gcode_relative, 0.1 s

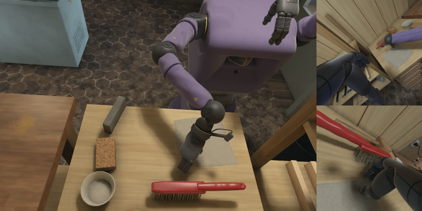R 728 -298 16, 2 -1 -100, 80 -60 2, 27, tips 17 18 106, 26 61 106, 7 61 106. L 407 -72 333, 0 0 -100, -100 0 0, 83, tips 17 11 104, 26 -92 107, 7 -92 107. Camera 1003 -446 694, -60 5 -80, -2 100 7

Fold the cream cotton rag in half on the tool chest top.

T1 G91 G1 X0.0 Y0.0 Z0.0 A0.0 B0.0 C0.0 S19.6
T1 M100 (thumb) 0.0 2.4 -0.6
T1 M100 (index) 0.0 -1.2 0.0
T1 M100 (middle) 0.0 -1.1 0.0
